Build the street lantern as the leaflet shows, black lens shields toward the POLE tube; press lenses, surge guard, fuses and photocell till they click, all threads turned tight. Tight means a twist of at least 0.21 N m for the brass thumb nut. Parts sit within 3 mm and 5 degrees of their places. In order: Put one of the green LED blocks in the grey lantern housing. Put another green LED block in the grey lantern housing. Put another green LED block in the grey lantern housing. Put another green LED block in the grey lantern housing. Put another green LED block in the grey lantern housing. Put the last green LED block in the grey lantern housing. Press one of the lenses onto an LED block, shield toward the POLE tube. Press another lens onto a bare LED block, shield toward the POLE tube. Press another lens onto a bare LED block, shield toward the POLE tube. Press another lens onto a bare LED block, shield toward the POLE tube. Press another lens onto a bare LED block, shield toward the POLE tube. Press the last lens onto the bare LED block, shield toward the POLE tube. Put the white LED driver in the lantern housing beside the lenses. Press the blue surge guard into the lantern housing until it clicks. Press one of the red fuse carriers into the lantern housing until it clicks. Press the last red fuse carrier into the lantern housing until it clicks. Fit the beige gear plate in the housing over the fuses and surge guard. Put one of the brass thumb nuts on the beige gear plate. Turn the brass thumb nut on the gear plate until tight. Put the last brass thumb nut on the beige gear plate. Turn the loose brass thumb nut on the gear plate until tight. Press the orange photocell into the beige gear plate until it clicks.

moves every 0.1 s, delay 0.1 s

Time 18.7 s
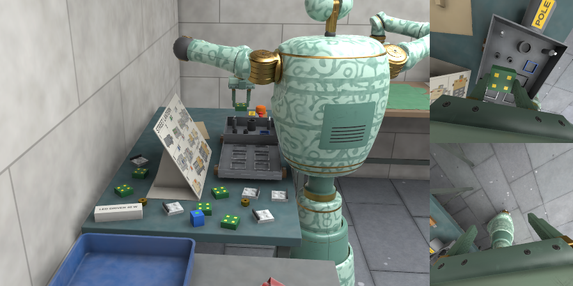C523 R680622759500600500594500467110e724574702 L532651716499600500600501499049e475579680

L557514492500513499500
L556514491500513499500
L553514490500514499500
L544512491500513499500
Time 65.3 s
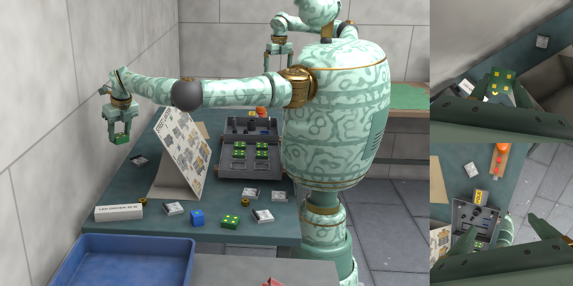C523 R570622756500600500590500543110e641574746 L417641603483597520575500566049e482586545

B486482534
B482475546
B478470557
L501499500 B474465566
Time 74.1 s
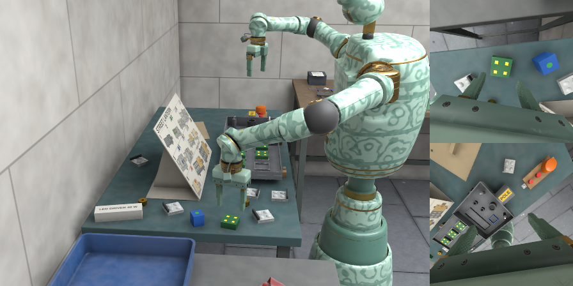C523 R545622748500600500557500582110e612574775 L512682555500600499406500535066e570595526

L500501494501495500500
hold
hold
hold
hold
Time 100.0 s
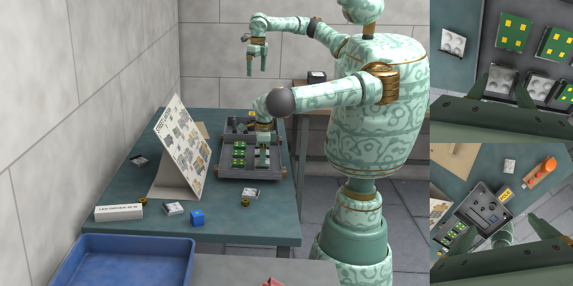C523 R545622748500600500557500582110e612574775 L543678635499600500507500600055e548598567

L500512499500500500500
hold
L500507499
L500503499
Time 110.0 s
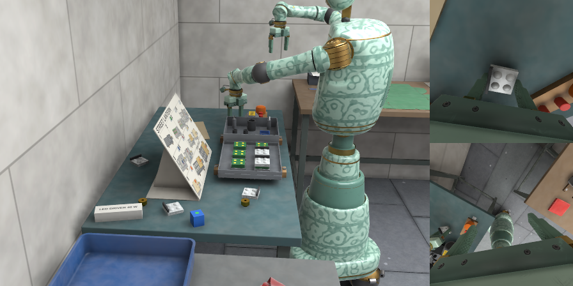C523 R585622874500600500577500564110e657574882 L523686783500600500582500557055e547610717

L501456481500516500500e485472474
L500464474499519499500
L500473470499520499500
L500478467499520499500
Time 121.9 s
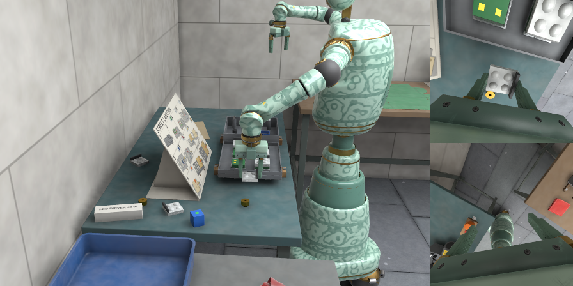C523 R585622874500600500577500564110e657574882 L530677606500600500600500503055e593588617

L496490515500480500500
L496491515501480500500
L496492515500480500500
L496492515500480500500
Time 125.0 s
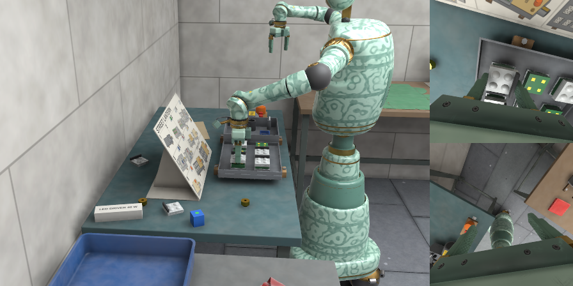C523 R585622874500600500577500564110e657575882 L521676636499600500507501600055e586592620

L500507500
L500508500
L501509500
L501512500
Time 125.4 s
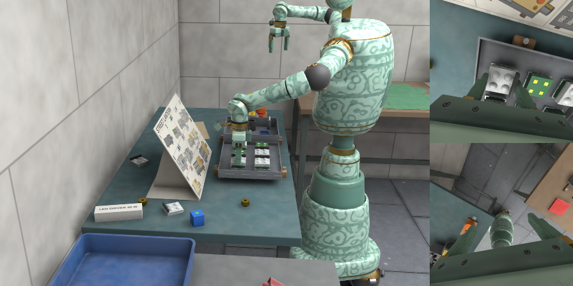C523 R585622874500600500577500564110e657574882 L521678636499600500507500600055e585593620

L501513500
L501512499
L501507499
L501503499500500499500
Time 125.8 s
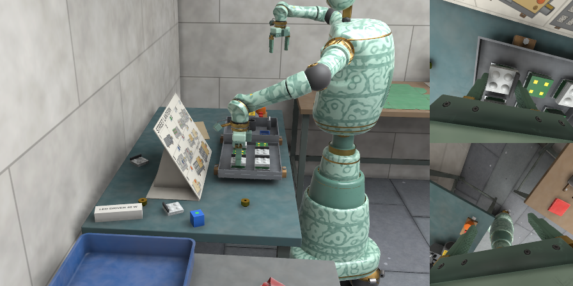C523 R586622874500600500577500564110e657575882 L521679636499600500507500600055e585593620

L501500499
L501498500
L501497500
hold
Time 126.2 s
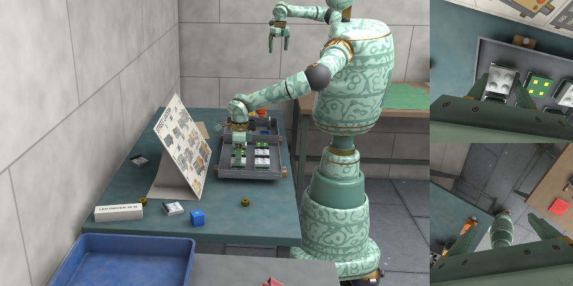C523 R585622874500600500577500564110e657575882 L521679636499600500507500600055e585592620

hold
L501497500500500499515
hold
hold
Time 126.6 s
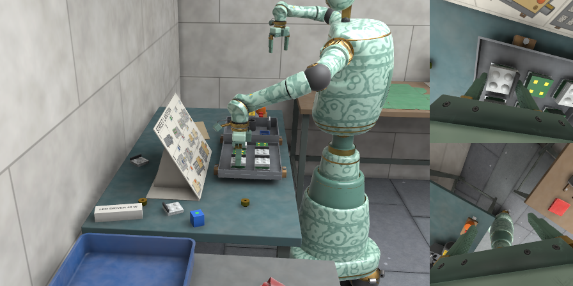C523 R585622874500600500577500564110e657574882 L521678636499600500507500600070e585592620

hold
L500498500
L500487500
L501473498500500500516
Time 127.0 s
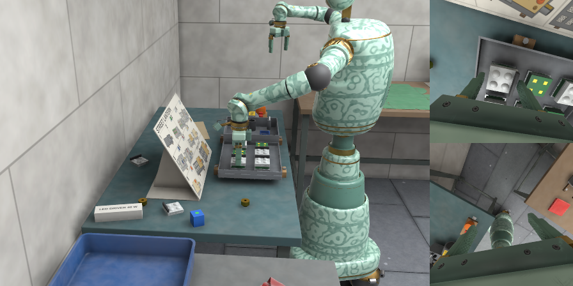C523 R585622873500600500577500564110e657575882 L521676636500600500507500600070e586592620

L502461493
L504454486500499500500
L506453479500498500500
L508454474
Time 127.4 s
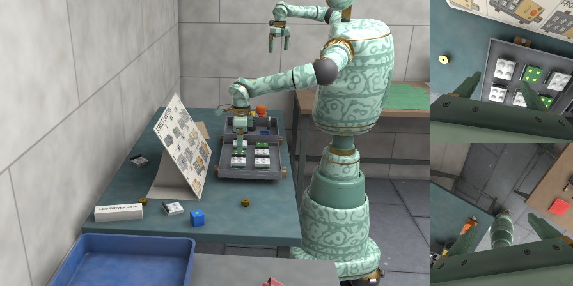C523 R585622874500600500577500564110e657574882 L523658631499600500506500600086e592585617

L509455470500498499500
L509455468
L509457467500498500500
L510457466500498500500e513495497
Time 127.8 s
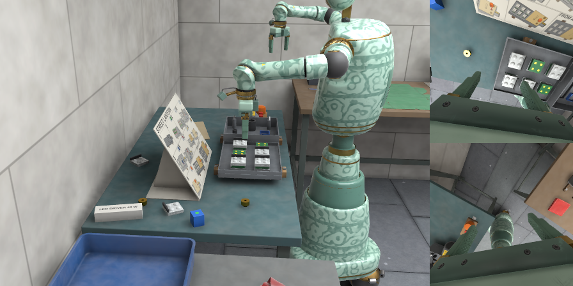C523 R585622874500600500577500564110e657575882 L526640618499600500504500600086e599579616

L510458466500498499500e509495499
L509460467500498499500e504495500
L508467472499498499500e500497500
L506474477e499499500
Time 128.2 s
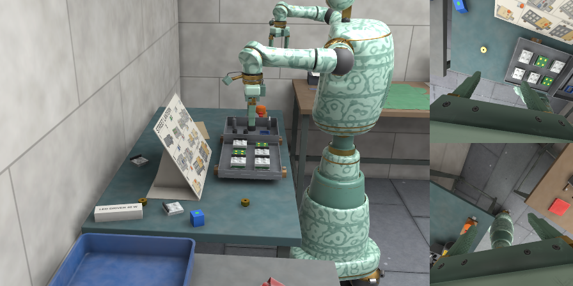C523 R585622874500600500577500564110e657574882 L530623605500600500501500600086e602578616

L504486488e500497501
Le501497501
hold
L500500500
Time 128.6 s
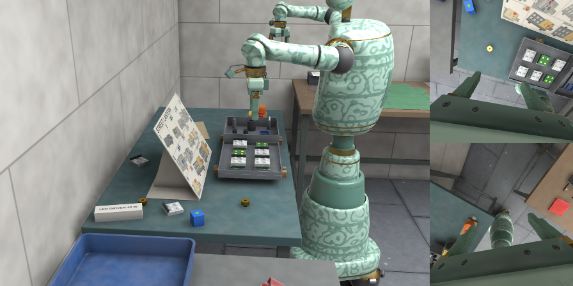C523 R585622874500600500577500564110e657575882 L531620602500600500500500600086e601577616

hold
hold
hold
L500499499
hold
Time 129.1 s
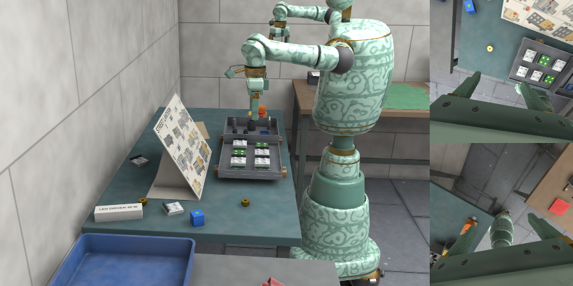C523 R585622874500600500577500564110e657575882 L531620601500600500500500600086e601577616

hold
hold
B500502498
B500506491
B499513481
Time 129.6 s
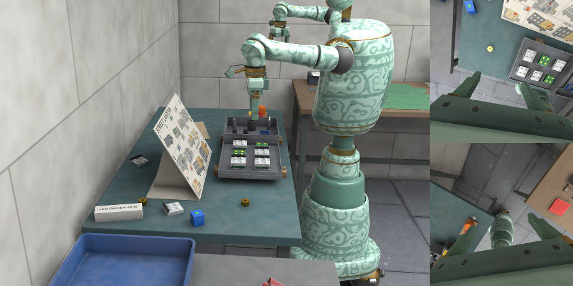C523 R586622874500600500577500564110e658575881 L531619602500600500501500600086e600577615

L500501499 B498520471
B498526461
B499532452
B499538444
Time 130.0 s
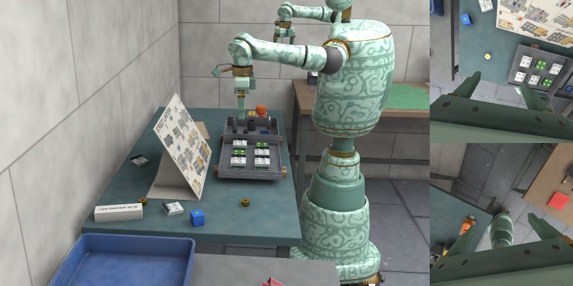C523 R595622870500600500582500557110e669575870 L516620604500600500510500600086e584577612

B499543438
B499546433
B499548429
B499551424
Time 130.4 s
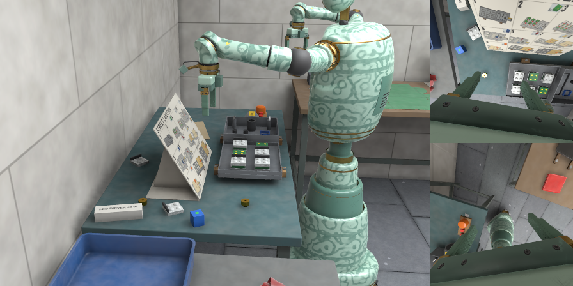C523 R613622861500600500591500541110e686575846 L487620614500600500528500596086e553577609

B499552424
B499551426
B499550427
B499547430
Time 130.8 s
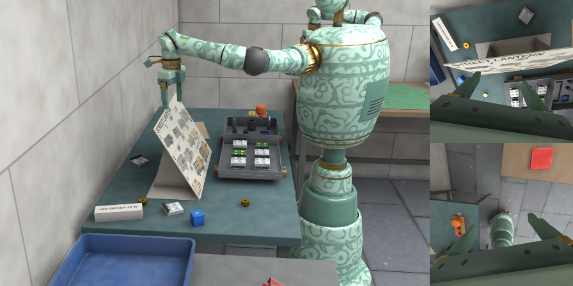C523 R631622846500600500598500520110e700575816 L454620633500600500548500588086e518577613

B499543436
B499540440
B499535448
B498530455
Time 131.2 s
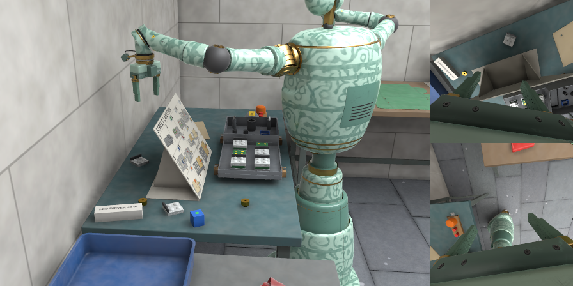C523 R644622832500600500600500502110e706575791 L431620654500600500563500578086e492577622

B498523466
B499517476
B500510486
hold
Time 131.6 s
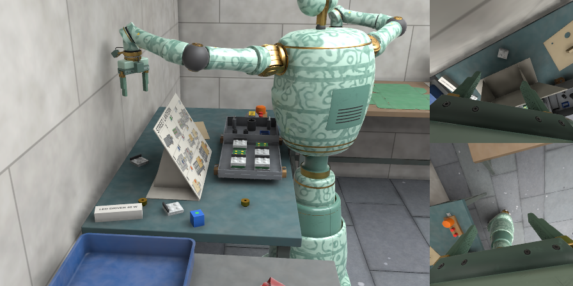C523 R649622823500600500600500493110e707575780 L422620665500600500570500572086e482577627

hold
hold
hold
hold
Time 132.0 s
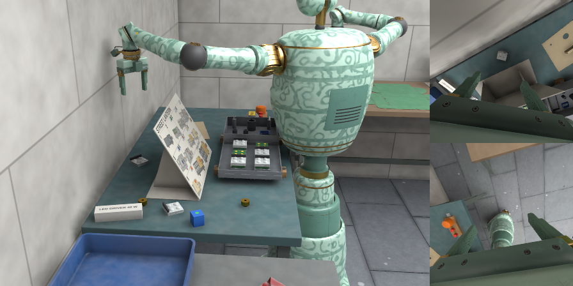C523 R650622823500600500600500492110e707575779 L421620666500600500570500571086e481577628

hold
hold
hold
L500516500
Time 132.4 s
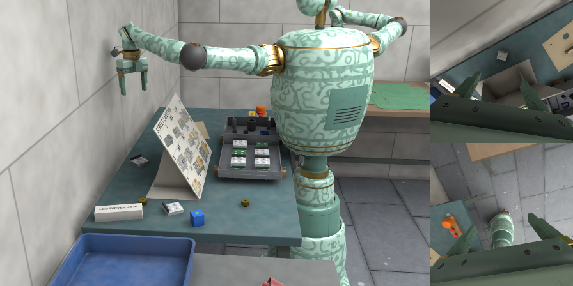C523 R650622823500600500600500492110e707575779 L421620666500600500570500571086e481577628

L500534500
L500545500
L501549500
L501550501
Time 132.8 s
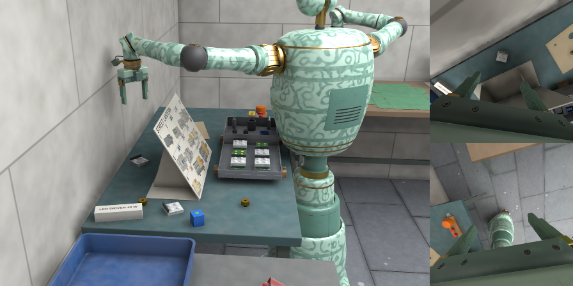C523 R650622823500600500600500492110e707575779 L421634667500600499570500571086e481579627

L501551501
L500550501
L500550501
L501551501501500500500
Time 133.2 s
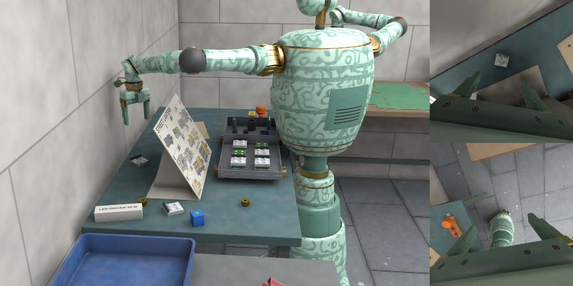C523 R650622823500600500600500492110e707575779 L421655667500600499570500571086e479582629

L501549500
L500546500
L500542500
L501533501
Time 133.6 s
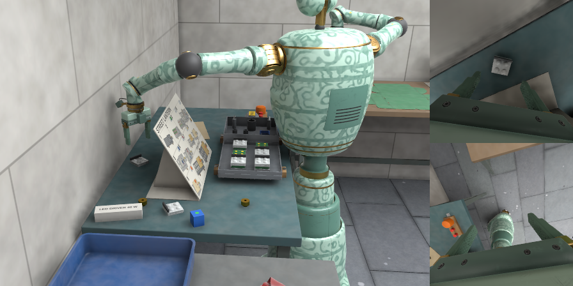C523 R650622823500600500600500492110e707575779 L421676667500600500570500571086e476588635

L501522500
L500511500
hold
hold
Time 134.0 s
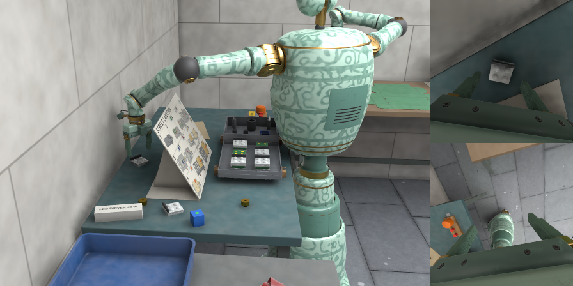C523 R650622823500600500600500492110e707575779 L421684667500600500570500571086e474590637

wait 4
L501499501
hold
hold
hold
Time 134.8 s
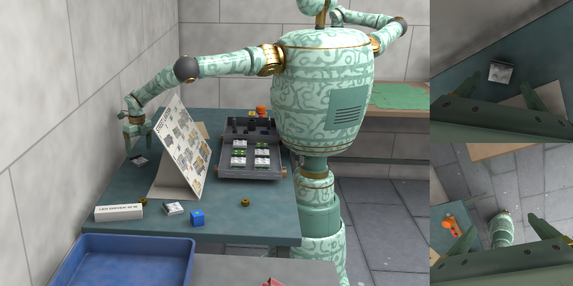C523 R650622823500600500600500492110e707575779 L421684668500600500570500571086e474590637

L500508500
L500516500
L500520500
L500517499
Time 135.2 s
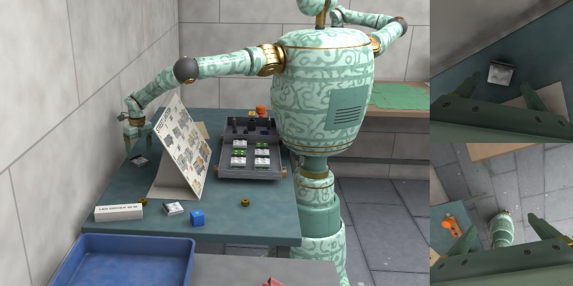C523 R650622823500600500600500492110e707575779 L421688668500600500570500571086e474593640

L500513500
L500509499
L501505500
hold
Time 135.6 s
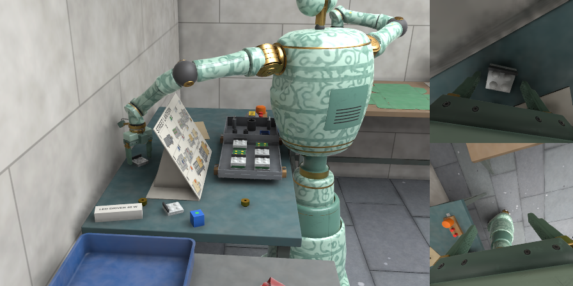C523 R650622823500600500600500492110e707575779 L421693668500600500570500571086e473595641

hold
L500499499500500500460
L500499499500500500460
L500500500500500500460
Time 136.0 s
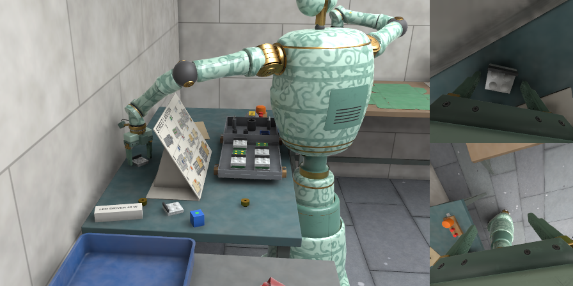C523 R650622823500600500600500492110e707575779 L421693668500600500570500571065e473595641

L500500500500500500460
L500500500500500500490
L500500500500500500490
L500500500500500500490
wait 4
L500488500
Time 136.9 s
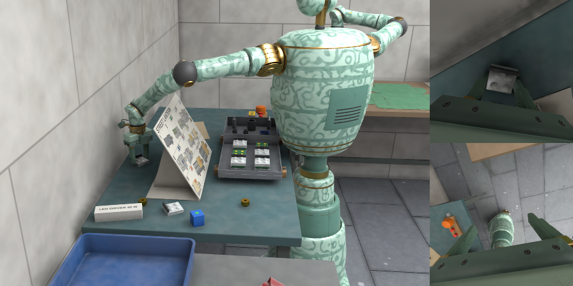C523 R650622823500600500600500492110e707575779 L421693668500600500570500571055e473595642

L500475500
L500463499
L500457499
L500453500
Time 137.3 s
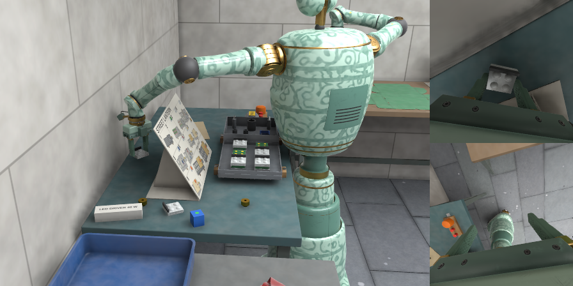C523 R650622823500600500600500492110e707575779 L421680668500600500570500571055e475589636

L500451501e509487483
L501450500e509490484
L501451500
L500451500
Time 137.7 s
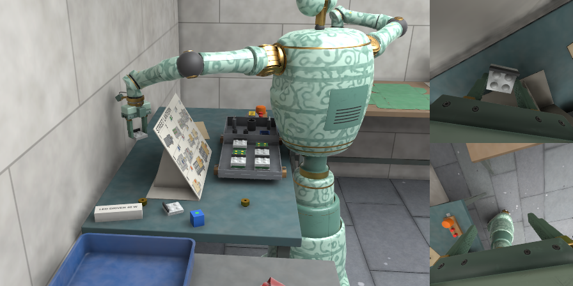C523 R650622823500600500600500492110e707575779 L421659668500600500570500571055e479583629

L500454500
L500460500
L500470500
L500483500
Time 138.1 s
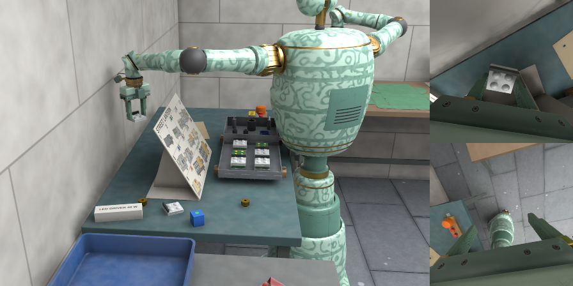C523 R650622823500600500600500492110e707575779 L421643668500600500570500571055e481580627

hold
hold
L500500500
B500500501
B496503508
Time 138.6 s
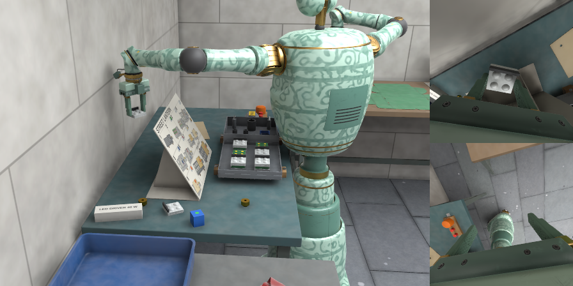C523 R650622823500600500600500492110e707575779 L421642668500600500570500571055e481580627

B489507521
B480511536
B472516550
B466519560
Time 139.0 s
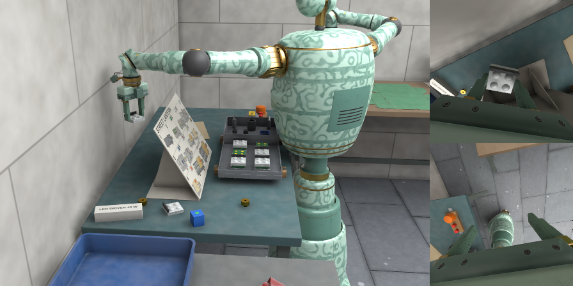C523 R636622818500600500600500501110e697575780 L423642643500600500563500577055e486580608

B461522570
B458522576
B458523577
B459522575
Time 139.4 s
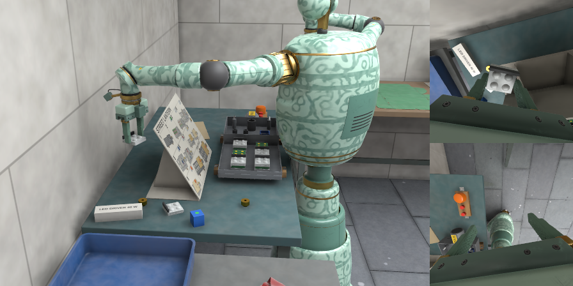C523 R607622802500600500597500523110e675575778 L436642586500600500546500589055e505580565

B462521568
L500499502499500500500 B466519561
B473515548
L500499502 B480511536
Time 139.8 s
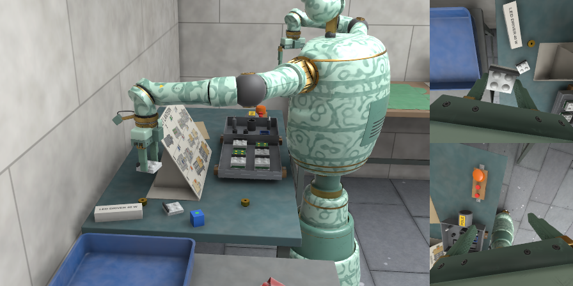C523 R587622784500600500592500539110e657575772 L456642541500600500529500596055e527580533

B489507521
hold
hold
hold
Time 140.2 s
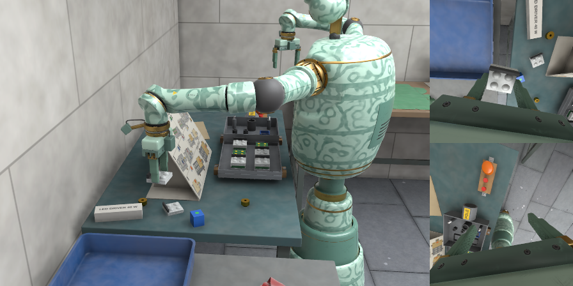C523 R582622781500600500590500543110e654575771 L461642533500600500526500597055e533580527

hold
hold
hold
hold
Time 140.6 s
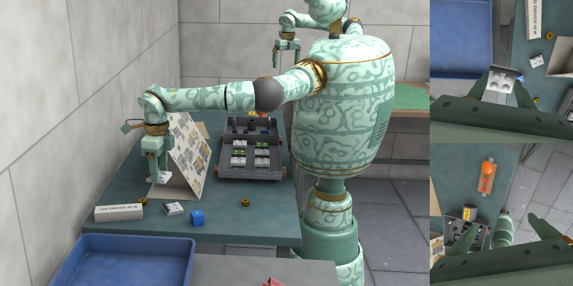C523 R583622781500600500590500543110e654575771 L461642533500600500526500597055e532580527

hold
hold
hold
L501492515500506500500
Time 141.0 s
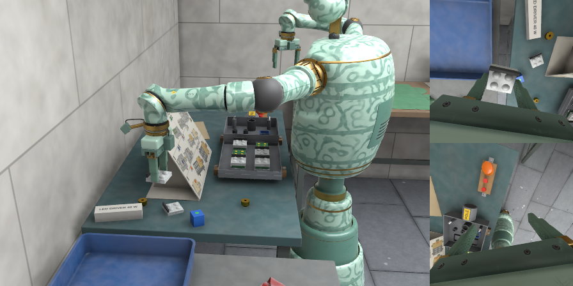C523 R583622781500600500591500543110e654575771 L461642533500600500526500597055e532580527

L503486532500512500500
L505488546500515500500
L507495552500516500500
L508501555500516500500
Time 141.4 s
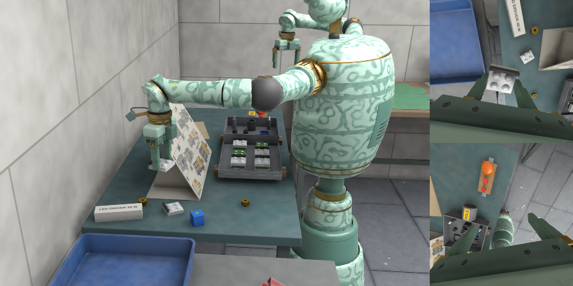C523 R583622781500600500591500543110e654575771 L462638550500600499544501590055e531580528

L510504555501515499500
L512506555501514499500
L514507554501514500500
L516508553501515500500
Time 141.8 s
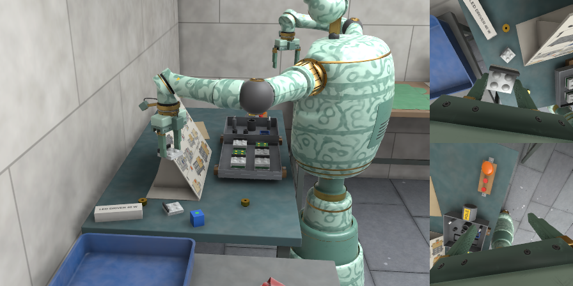C523 R582622781500600500590500543110e654575771 L466640573500600499562501578055e525583531

L518509552501515500500
L520511552500515500500
L521511551500514500500
L523511550501514499500
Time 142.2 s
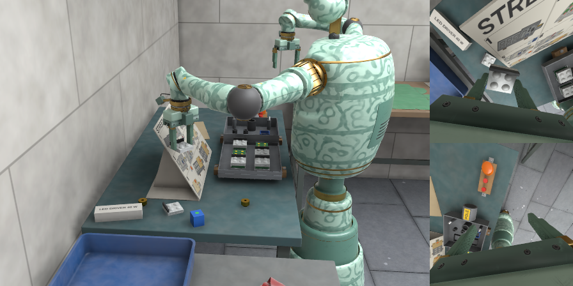C523 R583622781500600500590500543110e654575771 L474644595500600499577501563055e517590537

L525512549501514499500
L527513548500514500500e478518524
L528513546500514500500
L530513546501514500500
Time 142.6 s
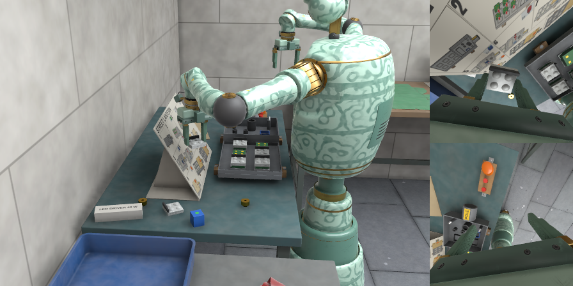C523 R582622781500600500590500543110e654575771 L485650615500600499588501547055e508598547

L533515544501514500500
L533515542501514500500
L534515541500514500500
L536516541500515499500
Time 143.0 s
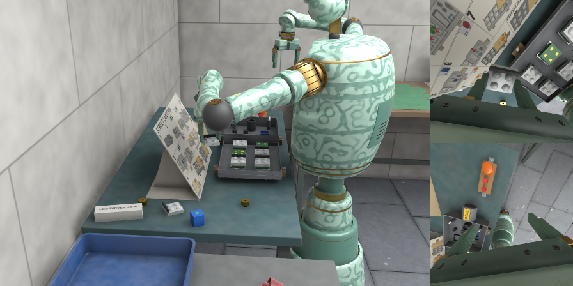C523 R583622781500600500590500543110e654575771 L498656633500600500596500528055e500607561

L536517539501514500500
L538518537501514500500
L538519535501514500500
L536521531500514499500e501527541
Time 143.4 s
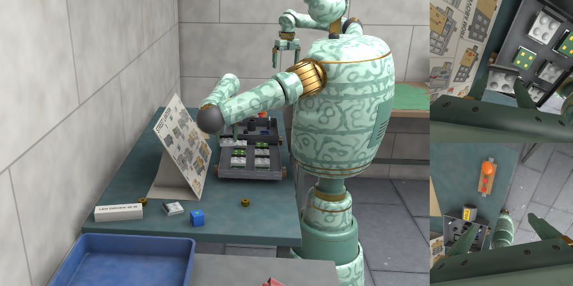C523 R583622781500600500590500543110e654575771 L513664649500600500600500507055e496616579

L533524527500514499500
L522524517501510500500
L510520508501506500500
L503511501
